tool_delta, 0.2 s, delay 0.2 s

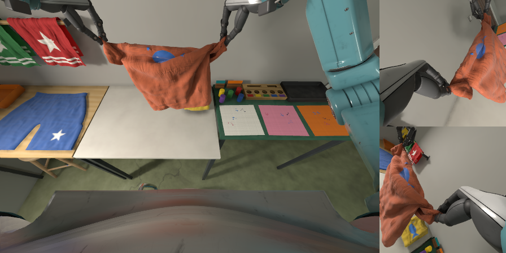R 113 187 452, -15 97 21, -56 -26 79, 0, tips 16 36 125, 22 51 126, 7 51 126. L -281 187 454, 15 97 20, -56 25 -79, 0, tips 16 -37 125, 21 -52 126, 4 -48 125. Base. Head 0 57. Camera 1497, 0 84 54, 100 0 0

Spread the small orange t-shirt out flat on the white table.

R478487497500500501500t504537482i496474487m498487492 L501496501500500500500t504463481i498524488m501511494 B500500500 E499500
